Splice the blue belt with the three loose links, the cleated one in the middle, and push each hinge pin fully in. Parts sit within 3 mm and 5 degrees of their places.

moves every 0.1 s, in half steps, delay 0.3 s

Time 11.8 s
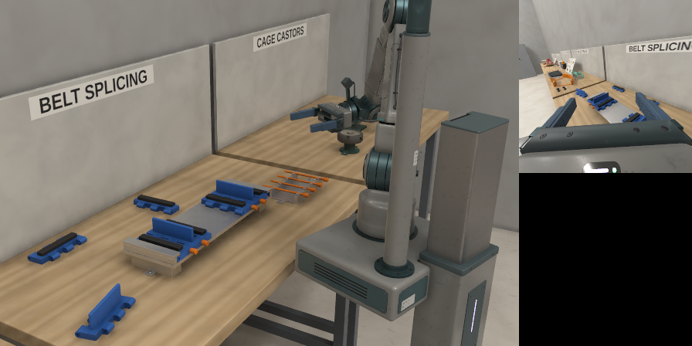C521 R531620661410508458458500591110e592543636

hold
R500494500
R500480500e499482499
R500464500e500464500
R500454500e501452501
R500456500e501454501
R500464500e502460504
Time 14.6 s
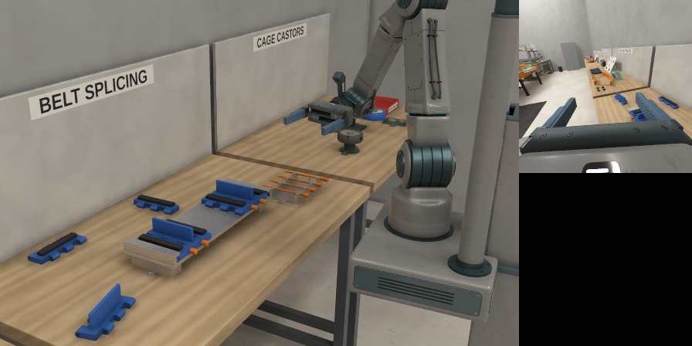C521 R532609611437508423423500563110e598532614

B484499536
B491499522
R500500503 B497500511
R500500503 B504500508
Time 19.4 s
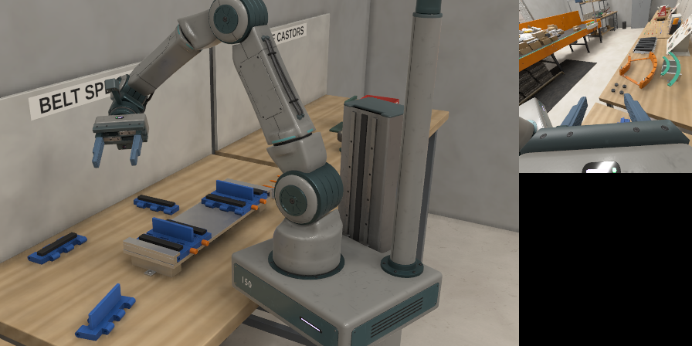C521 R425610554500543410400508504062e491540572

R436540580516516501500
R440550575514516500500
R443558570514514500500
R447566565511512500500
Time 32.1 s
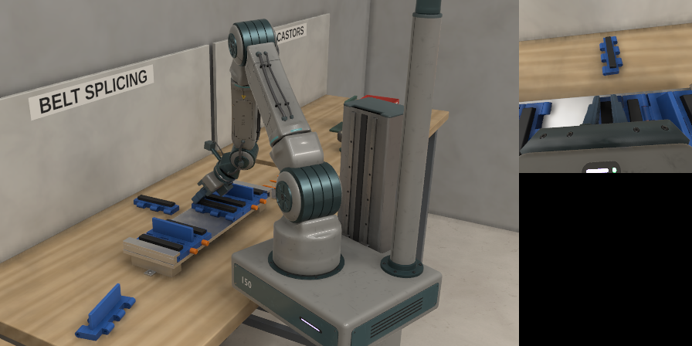C521 R457680662439572533549501587019e500557607

R500498500501500501519
hold
hold
hold
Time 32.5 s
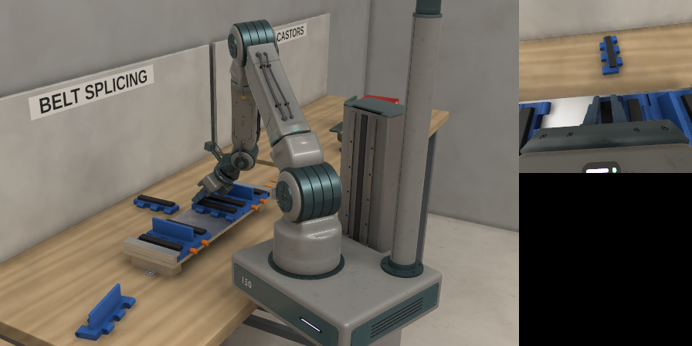C521 R457680662439572533549501587019e499557607

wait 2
R496478502
R489458509
R463456531500498500500
R435472554500496500506
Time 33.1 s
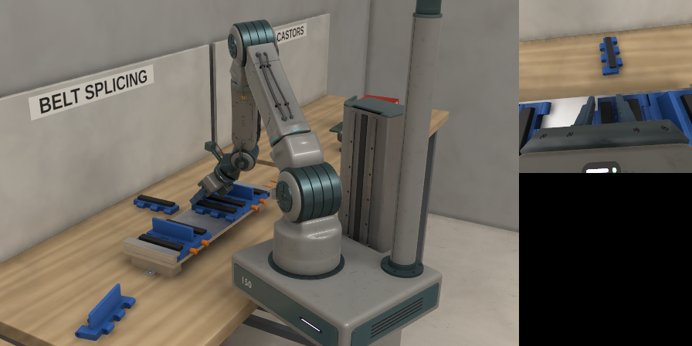C521 R457680662439572533549501587038e500556606

R414494567501496501500
R411510570501496501500e474548536
R417520565501496501500e473556540
R428524561503498500500e473558538
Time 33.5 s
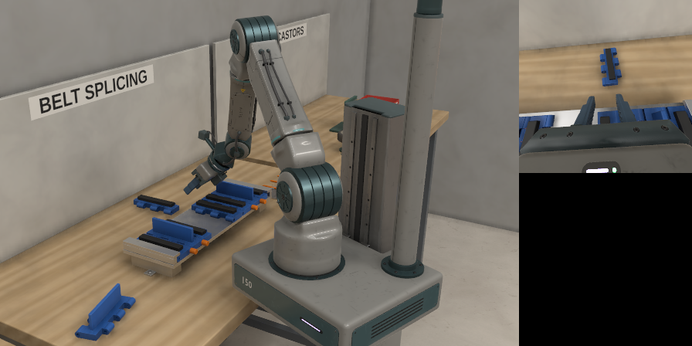C521 R448672670438572532547501588044e499557606

R443522545503498500500
R461516532501498501500
R482508516
R495504506
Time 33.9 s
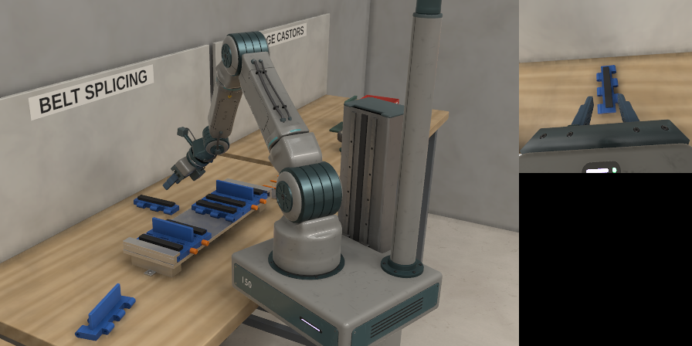C521 R432676682437571532545500589044e493567614

hold
hold
hold
hold
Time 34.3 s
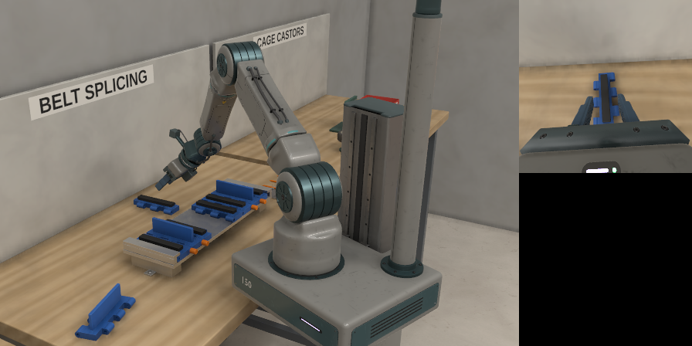C521 R428678685437571531545500589044e492570615

hold
R489514503
R475532509
R464552512499500501500
R464556515
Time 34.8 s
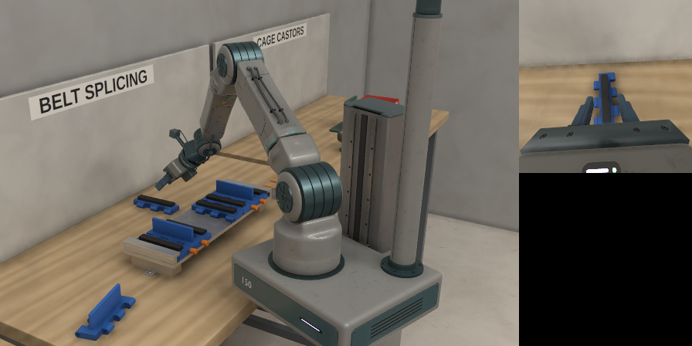C521 R428679686437571532545500589044e492571615

R473550511500502503500
R485536508
R493520504
hold
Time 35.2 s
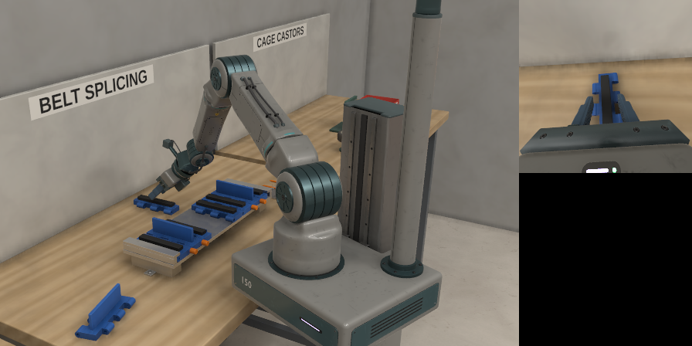C521 R421689688436570531545501589044e487581619

hold
R501500499500500500460
R501500499500500500460
R500500500500500500474
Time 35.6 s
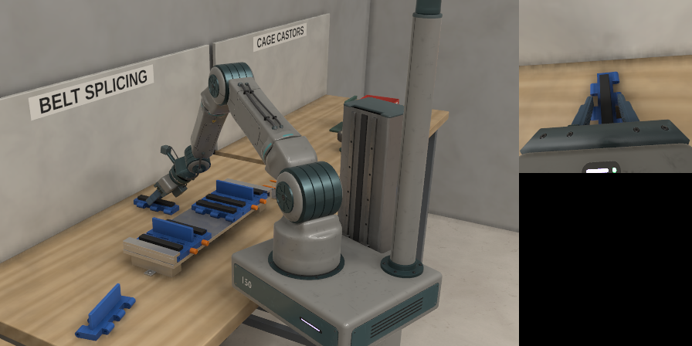C521 R420692689436570532546501589044e487584620

hold
hold
hold
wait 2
R501480499
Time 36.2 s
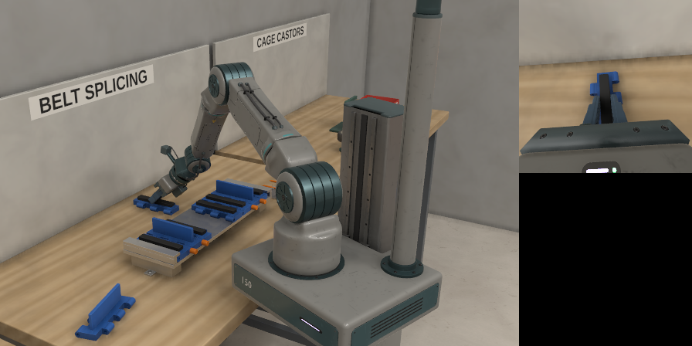C521 R420692689436570532546502589019e487584620

R505458494
R516438477
R530432457
R539430441
R546434431500502500500
R552446422
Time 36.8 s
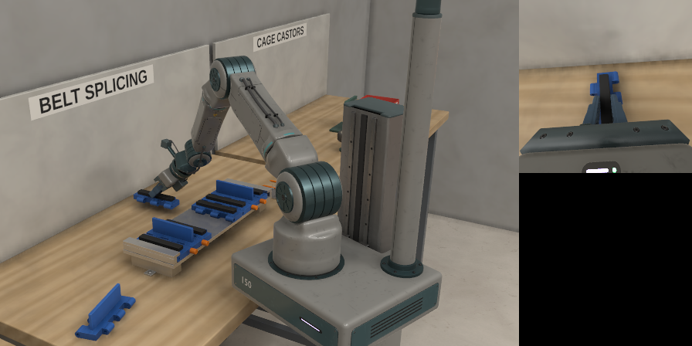C521 R422684686436570532546501589019e489573616

R554458416
R556474412500500500500
R557486411500502500500
R558496409
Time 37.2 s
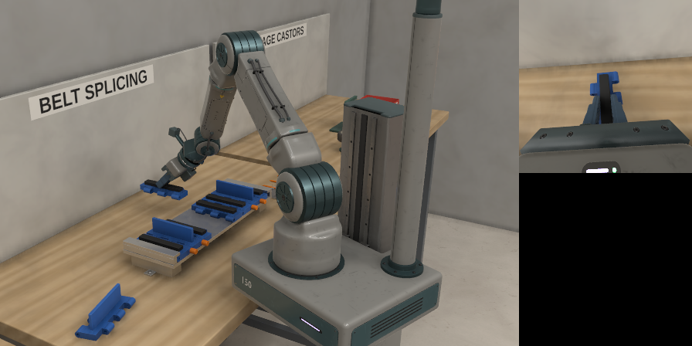C521 R432671672436570533547501588019e494557605

R558500409501502499500
R560504411
R558508412500502500500
R553512418e507484481
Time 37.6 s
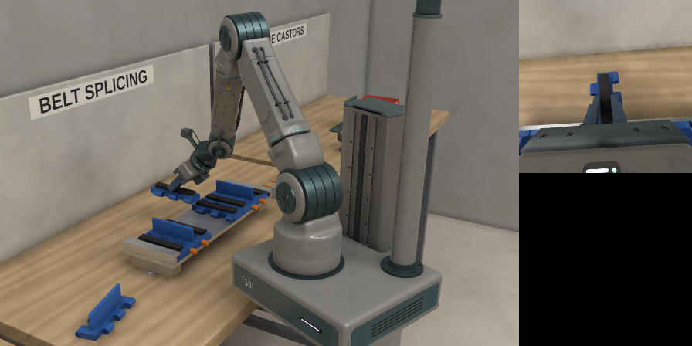C521 R443669654437570534548501588019e496549595

R545516429e503492491
R528522455e493506504
R514526480e485516513
R503520494e488514513
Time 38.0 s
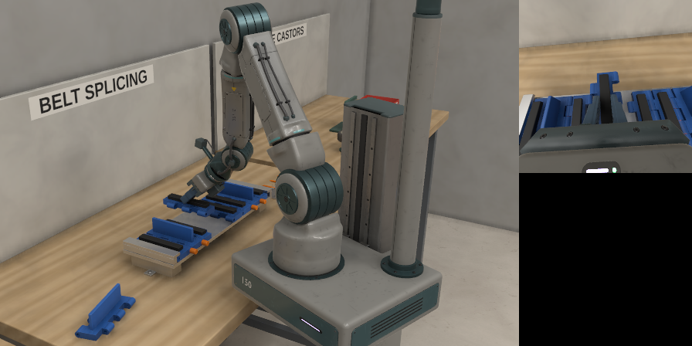C521 R455670637437570535549500587019e497545590

Re495506506
R501500499
hold
hold
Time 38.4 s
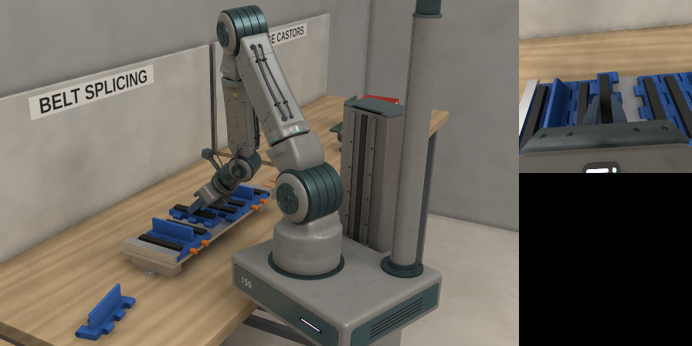C521 R457675633437570534549500587019e494548592

hold
hold
hold
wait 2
R499500499
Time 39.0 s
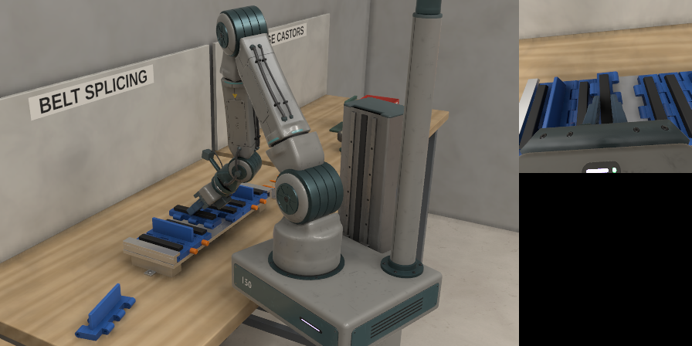C521 R457675633437570534549500587019e494548592

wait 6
R503500500500502500500
R503504500
R503508500499502501500
R503510500
R501510501
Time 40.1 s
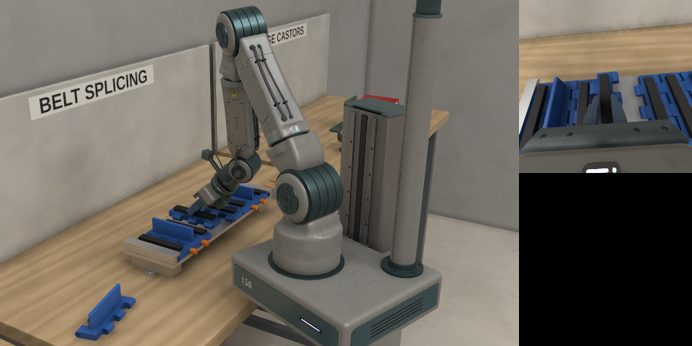C521 R458675632438570535549500587019e494548592

R500510500
R500512500
R501512499
R500512500
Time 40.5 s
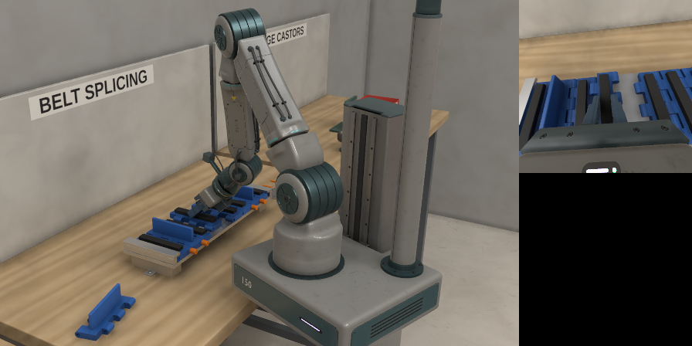C521 R458677633437570535550501587019e493550594

R500510500
R500508500
hold
hold
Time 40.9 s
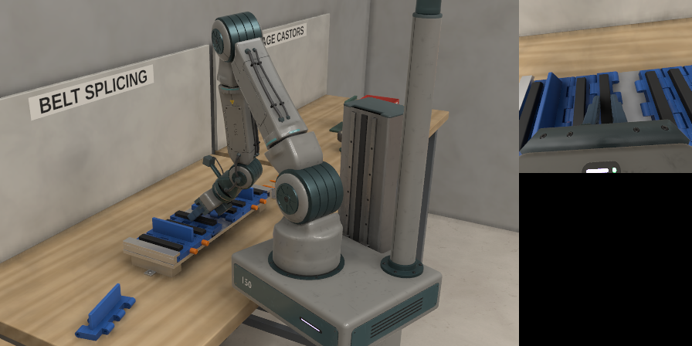C521 R458680632437570535550501587019e491552596

hold
R500500500500500500519
hold
hold
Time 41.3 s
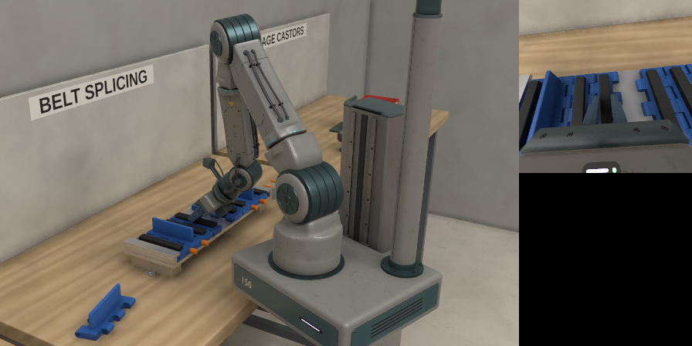C521 R458681632438570535550501587019e490553596

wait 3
R500480500
R500458497500496500500
R495438490500486500500
R492438479500474497500e558450462
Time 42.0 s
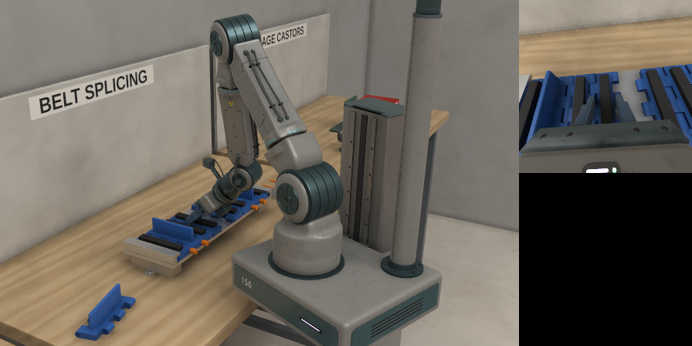C521 R458681632437570535550501587038e491552596

R483454465500466497500
R475474448501462499500
R470490436501462499500
R467494430501462499500
